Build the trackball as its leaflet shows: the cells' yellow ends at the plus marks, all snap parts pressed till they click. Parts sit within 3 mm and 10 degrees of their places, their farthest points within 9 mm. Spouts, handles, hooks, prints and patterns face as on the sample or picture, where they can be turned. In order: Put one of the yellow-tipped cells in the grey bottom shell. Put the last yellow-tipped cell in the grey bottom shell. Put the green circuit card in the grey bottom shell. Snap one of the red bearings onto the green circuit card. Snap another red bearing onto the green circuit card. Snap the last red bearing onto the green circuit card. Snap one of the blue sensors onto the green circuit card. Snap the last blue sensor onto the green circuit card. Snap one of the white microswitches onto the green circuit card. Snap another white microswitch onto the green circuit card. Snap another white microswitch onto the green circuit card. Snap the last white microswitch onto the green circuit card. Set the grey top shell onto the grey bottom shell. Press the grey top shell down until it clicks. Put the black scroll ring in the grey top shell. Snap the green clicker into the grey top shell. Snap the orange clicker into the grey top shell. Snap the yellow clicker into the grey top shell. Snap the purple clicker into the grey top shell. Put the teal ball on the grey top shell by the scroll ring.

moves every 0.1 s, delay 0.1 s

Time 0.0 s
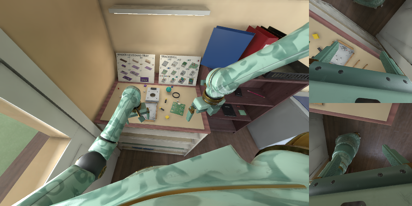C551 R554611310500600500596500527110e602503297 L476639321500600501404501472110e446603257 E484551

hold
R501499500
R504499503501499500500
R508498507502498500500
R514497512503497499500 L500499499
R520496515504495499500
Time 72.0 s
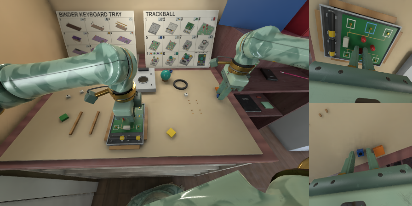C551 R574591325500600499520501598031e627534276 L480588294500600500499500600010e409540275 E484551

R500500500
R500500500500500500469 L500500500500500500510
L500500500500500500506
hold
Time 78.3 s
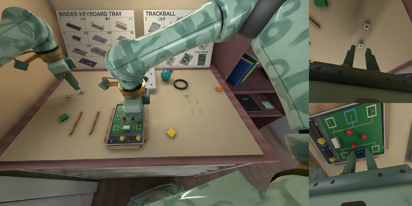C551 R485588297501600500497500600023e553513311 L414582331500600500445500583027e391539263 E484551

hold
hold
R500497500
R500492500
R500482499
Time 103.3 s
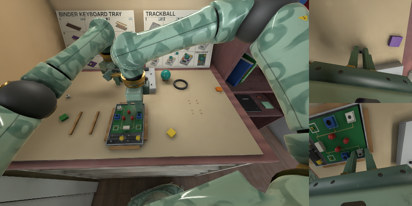C551 R485588307501600499497501600018e554516312 L456590347499600500544500590013e429547281 E484551

hold
hold
hold
R500496499 L500496499
R500492499 L500491499
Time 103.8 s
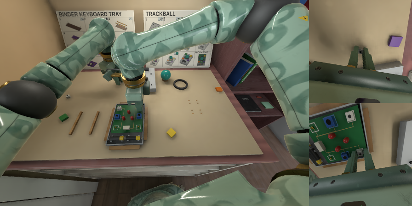C551 R485588307501600499497501600018e555516312 L456590347499600500544500590013e429546281 E484551

R501482500 L501482495501499500500
R504473500 L503476488500497499500
R513470501 L504477475500495499500
R524474503 L506482462500492500500
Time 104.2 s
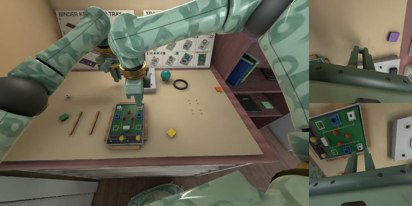C551 R487577308500600499497501600018e559510310 L457581342500600502540499592013e422543280 E484551

R532485506 L508490451499490500500
R533497506 L509497446498489500500
R523507504 L509500445498488500500e469494486
R511513502 L508501444498488499500e474493486
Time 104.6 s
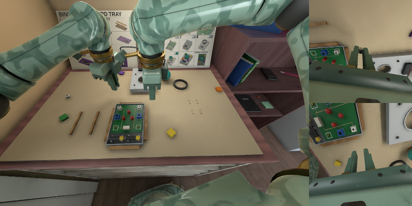C551 R500576310500600499497501600018e571509309 L461578317499600503522498598013e406541273 E484551

R504512500 L508501444498488499500e478490487
R501507499 L509500445498488500500e481488488
R500503500 L509504447498489500500e485491490
R500501500 L508508451499490500500e489494492
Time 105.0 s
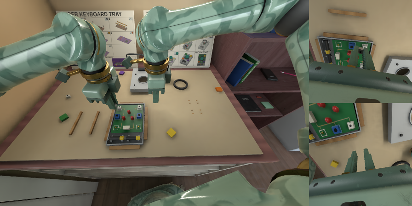C551 R501579311500600499497501600018e572512309 L464579296500600502507498600013e398537268 E484551

L506512463499492500500e493501495
L504513476499495500500
L502510488499497500500
L501505496
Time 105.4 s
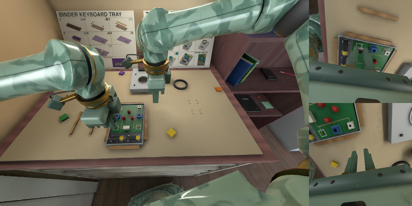C551 R501579311501600499497501600018e572512310 L466585285500600501498499600013e396538267 E484551

hold
hold
L500499500
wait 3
L500500499
L500501499
L500502499500499499500
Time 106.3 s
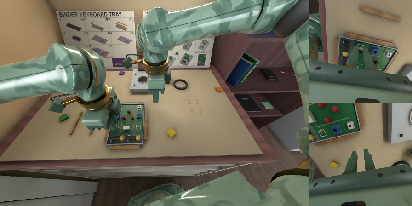C551 R501579311501600499497501600018e572512310 L466585285500600501498499600013e396539267 E484551

L500503499
L500503499
L500503499
L500503499
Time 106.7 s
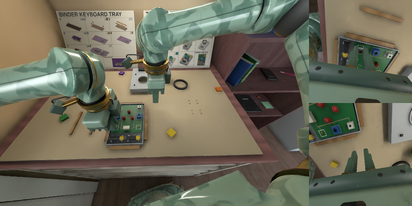C551 R501579311501600499497501600018e572512310 L466587285501600501497499600013e395540266 E484551

L500504499
L500504500
L500505500
L500507500
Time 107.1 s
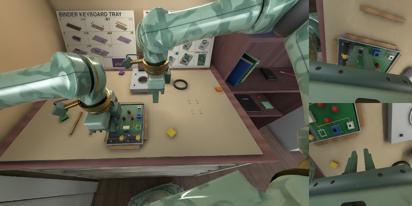C551 R501579311501600499497501600018e572512310 L466588285501600501497499600013e395541266 E484551

L500510500
L500510500
L500511500499500501500
hold
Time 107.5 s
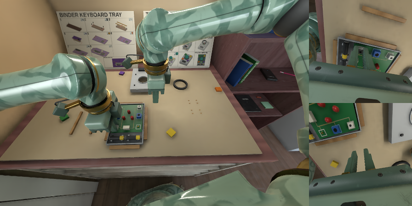C551 R501579311501600499497501600018e572512310 L466588285500600501497499600013e395541267 E484551

L500510500
L500506500
L500501499
L500498499
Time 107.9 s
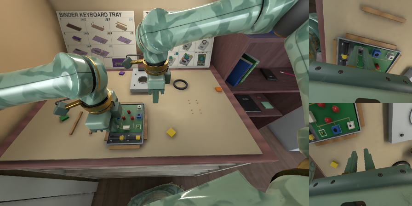C551 R501579311501600499497501600018e572512310 L466588285500600501497499600013e395541267 E484551

L500496500
L500496500
hold
hold
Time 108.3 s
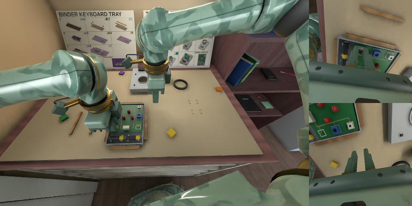C551 R501579311501600499497501600018e572512309 L466587285500600500497500600013e395540267 E484551

L500500499
L500501499500500499510
L500501499500500499506
hold
hold
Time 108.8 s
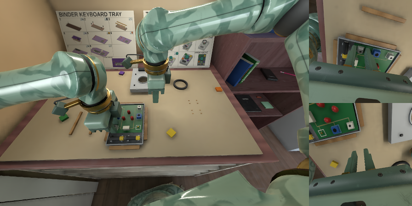C551 R501579311501600499497501600018e572512310 L466588285501600500497500600023e395540266 E484551

L500500500
hold
hold
hold
R503496502500501500520 L500496499
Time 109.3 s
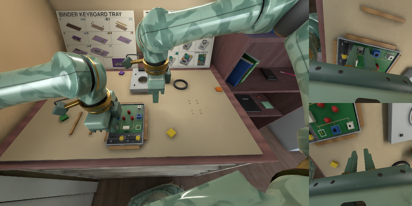C551 R501579311501600499498501600018e572512310 L466588285501600500497500600019e395541266 E484551

R507492508 L500491500
R516486519501503500500 L500484501
R525482529501504501500 L499479503500500500509
R531485536500505501500 L492482512500499500500e498491498
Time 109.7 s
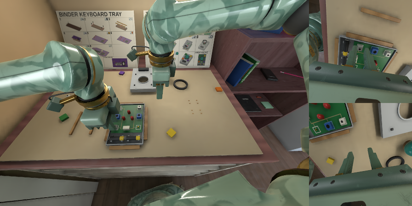C551 R508574319500600500501500600038e579511308 L465582286501600501497499600027e395535266 E484551

R533491540500506500500 L484489524500497500500e495499496
R534496542500506499500 L476496535500496500500e493504495
R534498541501506499500 L472498541500495500500e496506497
R535499540501506500500 L471500543500495500500e499507500
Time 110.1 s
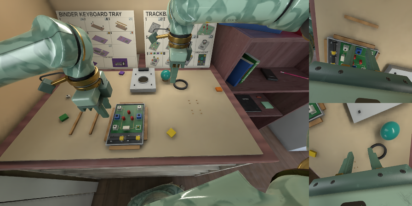C551 R523571337500600499511501599038e588514306 L456579300501600500492500600028e393536264 E484551

R534500540501506500500 L470500545501495500500e502507502
R530500537501505500500 L470500545501495500500e506506505
R525499530501504500500 L470500545501495501500e510505508
R516500519 L470500545501495501500
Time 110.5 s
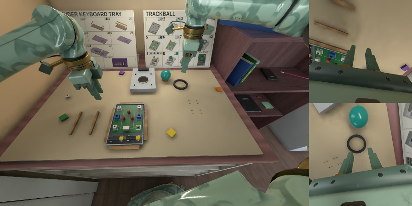C551 R536571353499600500518500598038e591517305 L443579320501600499484501599028e395539266 E484551

R507500509500501499500 L471499545501495500500
L470499545501495500500
R500499500 L470500544501495501500
L474501540502496501500
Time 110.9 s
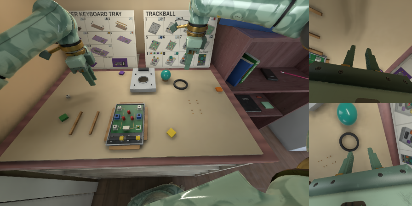C551 R538571355500600500519500598038e591518306 L428579342501600499476502597028e406539273 E484551

L479503534502496501500
L486505521
L493506509
L497504504
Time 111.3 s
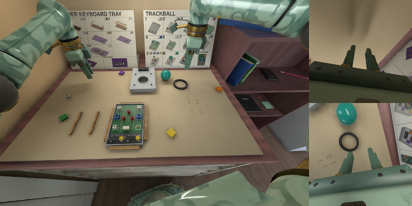C551 R538571355500600500519500598038e591518306 L423581350501600499473501596028e417537278 E484551

L499502502
hold
hold
hold
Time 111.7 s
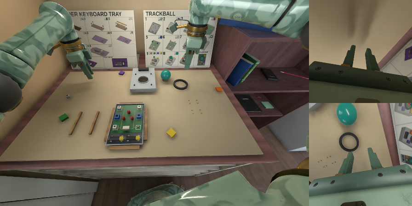C551 R538571355500600500519500598038e591518306 L423582350500600500473500596028e418537278 E484551

B500500501
B498496511
B495491528
B492485545
L500499498 B490481554
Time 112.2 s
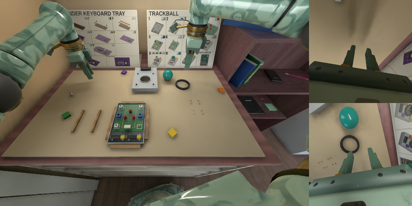C551 R538571355500600500519500598038e591518305 L423582350500600500473500596028e418537278 E484551

B490481556
B491483550
B493488536
B496494517
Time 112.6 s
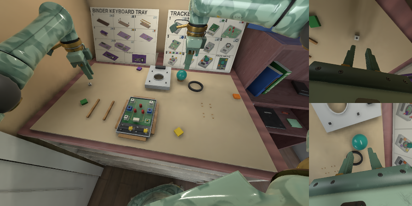C551 R538571355500600500519500598038e591518306 L423582350500600500473500596028e418538278 E484551

hold
hold
hold
hold
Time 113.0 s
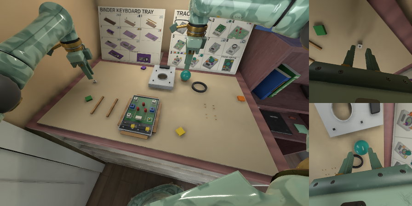C551 R538571355500600500519500598038e591518305 L423582350500600500473500596028e418537278 E484551

hold
hold
L501501499
L502503499
L502508499500500501500
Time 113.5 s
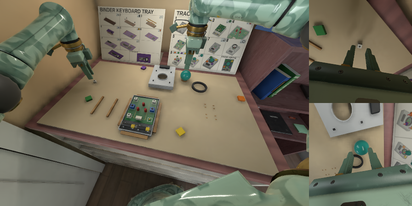C551 R538571355500600500519500598038e591518306 L423582350500600500473500596028e417538278 E484551

L502513499500501501500
L501516500
L500515500
L500510499
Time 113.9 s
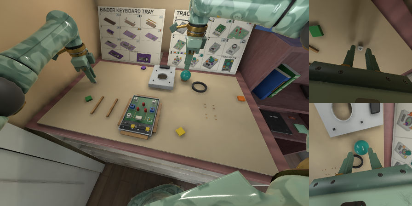C551 R538571355500600500519500598038e591518306 L424588350499600500474500597028e417542278 E484551

L500505499
hold
hold
L500499500500500500472
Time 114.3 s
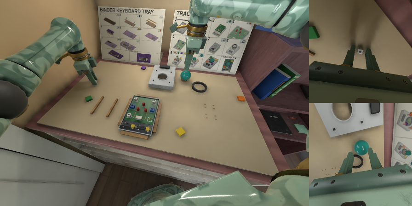C551 R538571355500600500519500598038e591518306 L424591350499600500474500597028e417543278 E484551

hold
L500499499
hold
hold
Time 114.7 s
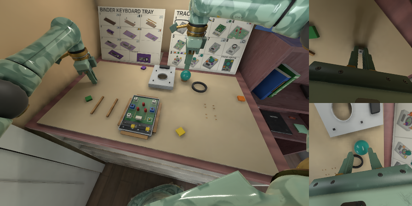C551 R538571355500600500519500598038e591518306 L424590350499600500474500597012e417543278 E484551

hold
L500496499
L501491499
L504482497
L509475493500501500500
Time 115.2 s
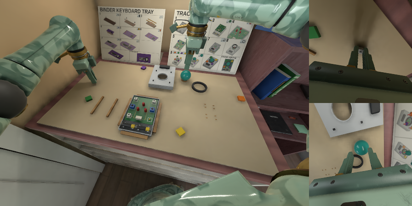C551 R538571355500600500519500598038e591518306 L424588350499600500474500597012e416541278 E484551

L520476484500504500500
L531482476500506500500
L538490469499507500500
L542497466499508499500
